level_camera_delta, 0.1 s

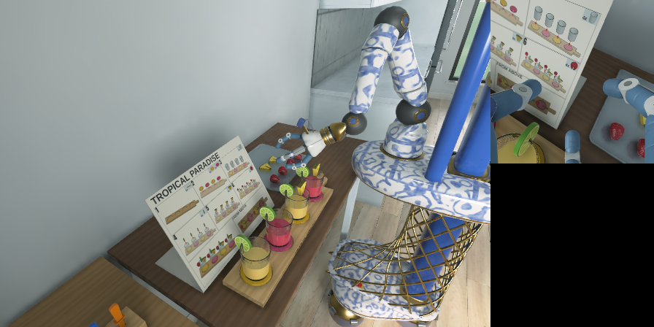R 112 482 827, -84 52 13, 32 31 89, 74, tips 0 -45 146, 39 23 147, -39 23 147. Base. Camera 691, -2 52 85, 100 4 0

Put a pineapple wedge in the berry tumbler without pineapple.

R461502539476482491501t500500501i500500500m499500499 B500500500
